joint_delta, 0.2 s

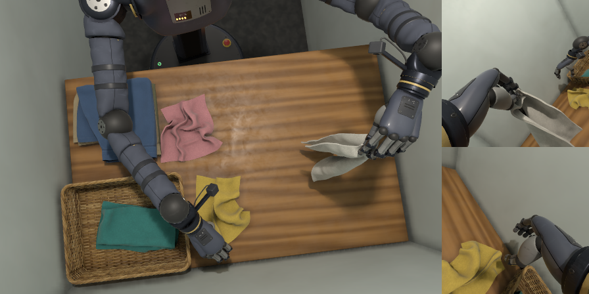R joints 73 17 -44 57 49 -61 4, 782 -126 201, 21 12 -97, 91 35 24, 60, tips 15 9 125, 21 84 125, 4 84 125, -13 85 122, -27 83 111. L joints 90 49 -43 77 97 -66 -15, 649 257 473, 43 -38 -82, -61 55 -57, 0, tips 16 -46 122, 22 -60 127, 3 -57 126, -13 -49 121, -28 -50 110. Torso joints 640. Base. Camera 615 -68 1169, -9 3 -100, 31 95 0

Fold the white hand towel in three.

R500500500501500500500501t500500500i500500500m500499500r500500500l500503499 L500500500501500501500500t505466478i498530486m501514493r500500500l500500500 B500500500
